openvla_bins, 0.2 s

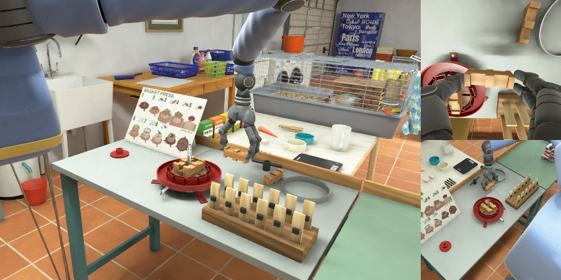R 105 37 1261, -7 95 29, 80 23 -56, 99, tips 0 -64 176, 15 57 178, -15 57 178. Base. Camera 1415, 4 -94 -34

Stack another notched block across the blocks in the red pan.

85 117 132 125 125 132 140 128 129 128 128 128 128 128 127 128 128 128 128
